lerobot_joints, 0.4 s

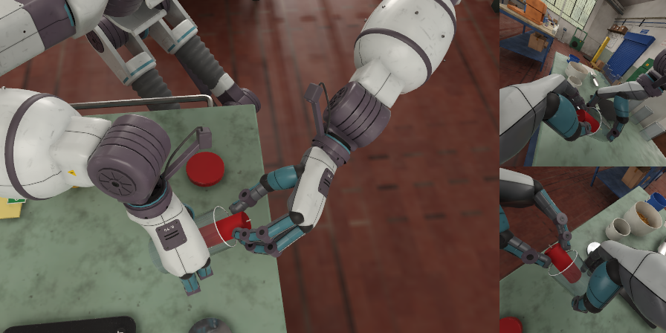R joints 92 96 -45 120 91 -86 54, 533 -501 98, -33 25 -91, 83 -39 -41, 63, tips 22 17 153, 29 100 155, 6 100 155. L joints 137 6 -104 94 129 -11 42, 594 -426 141, -58 -66 -48, -75 66 2, 27, tips 22 -34 153, 30 -81 154, 6 -83 154. Torso joints 290. Camera 833 -714 845, -35 44 -83, 77 63 1
{"right_j1.pos": 92.0, "right_j2.pos": 95.7, "right_j3.pos": -45.4, "right_j4.pos": 120.0, "right_j5.pos": 90.5, "right_j6.pos": -86.5, "right_j7.pos": 53.7, "right_grip.pos": 53, "right_thumb_x.pos": 21.7, "right_thumb_y.pos": 16.5, "right_thumb_z.pos": 153.3, "right_index_x.pos": 29.4, "right_index_y.pos": 99.6, "right_index_z.pos": 154.9, "right_middle_x.pos": 6.2, "right_middle_y.pos": 100.4, "right_middle_z.pos": 154.8, "left_j1.pos": 136.7, "left_j2.pos": 6.3, "left_j3.pos": -104.3, "left_j4.pos": 93.9, "left_j5.pos": 129.1, "left_j6.pos": -11.0, "left_j7.pos": 42.0, "left_grip.pos": 23, "left_thumb_x.pos": 21.6, "left_thumb_y.pos": -34.3, "left_thumb_z.pos": 152.9, "left_index_x.pos": 29.7, "left_index_y.pos": -80.9, "left_index_z.pos": 154.1, "left_middle_x.pos": 6.0, "left_middle_y.pos": -82.5, "left_middle_z.pos": 154.2, "t1.pos": 289.7}

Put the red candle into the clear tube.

{"right_j1.pos": 92.0, "right_j2.pos": 95.7, "right_j3.pos": -45.4, "right_j4.pos": 120.0, "right_j5.pos": 90.6, "right_j6.pos": -86.4, "right_j7.pos": 53.7, "right_grip.pos": 40, "right_thumb_x.pos": 22.7, "right_thumb_y.pos": 38.0, "right_thumb_z.pos": 150.3, "right_index_x.pos": 29.7, "right_index_y.pos": 86.2, "right_index_z.pos": 153.3, "right_middle_x.pos": 5.9, "right_middle_y.pos": 90.9, "right_middle_z.pos": 152.5, "left_j1.pos": 137.0, "left_j2.pos": 6.0, "left_j3.pos": -104.9, "left_j4.pos": 94.1, "left_j5.pos": 128.9, "left_j6.pos": -10.3, "left_j7.pos": 42.3, "left_grip.pos": 10, "left_thumb_x.pos": 22.5, "left_thumb_y.pos": -50.1, "left_thumb_z.pos": 148.9, "left_index_x.pos": 29.2, "left_index_y.pos": -71.3, "left_index_z.pos": 151.3, "left_middle_x.pos": 6.4, "left_middle_y.pos": -75.9, "left_middle_z.pos": 152.2, "t1.pos": 289.7}
